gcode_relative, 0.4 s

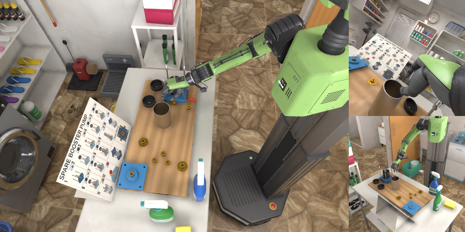R 476 -319 224, 49 3 -87, 86 -14 48, 19, tips 15 23 124, 15 70 125, 6 44 75, -10 40 66. Base. Camera 554 397 1169, -8 -54 -84, -97 24 -7

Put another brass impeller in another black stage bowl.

G91 G1 X0.0 Y0.0 Z0.0 A0.0 B0.0 C0.0 S19.3
M100 (base) 0.0 0.0 11.3
